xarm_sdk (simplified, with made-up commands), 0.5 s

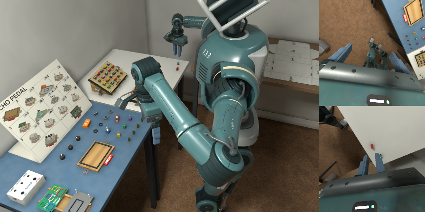R 267 -535 967, 0 0 -100, 87 -50 0, 20. L 292 337 1206, 0 0 -100, 43 -90 0, 110. Base. Camera 166 948 1817, 12 -75 -65, -99 -12 -4
right.set_servo_cartesian([266.6, -534.8, 966.5, 180.0, -0.1, 59.9])
right.set_gripper_position(153)
left.set_servo_cartesian([292.3, 337.4, 1206.1, -179.9, -0.3, 25.6])
left.set_gripper_position(850)
base.move(0.0, 0.0, 0.0)

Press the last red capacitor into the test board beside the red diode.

right.set_servo_cartesian([267.0, -536.1, 916.6, 180.0, -0.1, 60.0])
left.set_servo_cartesian([292.2, 337.3, 1206.1, -179.9, -0.3, 25.6])
base.move(0.1, 0.0, 0.0)
